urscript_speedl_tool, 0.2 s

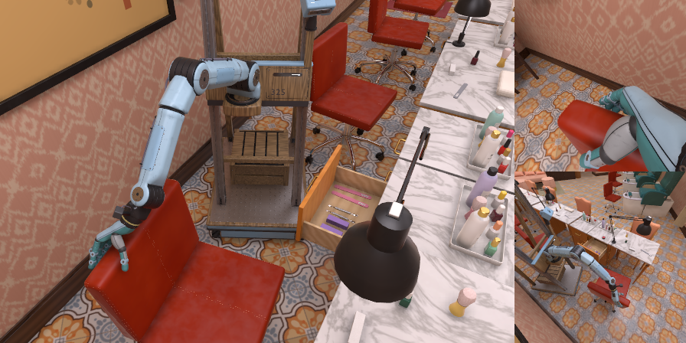R -444 928 582, -3 73 -68, -98 13 17, 89, tips 15 -4 124, 21 100 126, 4 98 125, -13 98 122, -28 100 105. Camera 1201, -1 69 72, 100 1 0

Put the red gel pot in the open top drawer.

speedl(in_tool([0.000, 0.000, 0.000, 0.00, 0.00, 0.00]), a=5)
rq_move(23)
set_thumb([0.000, 0.000, 0.000])
set_index([0.000, -0.011, 0.003])
set_middle([0.000, 0.000, 0.000])
set_ring([0.000, 0.000, 0.000])
set_little([0.003, -0.011, 0.003])
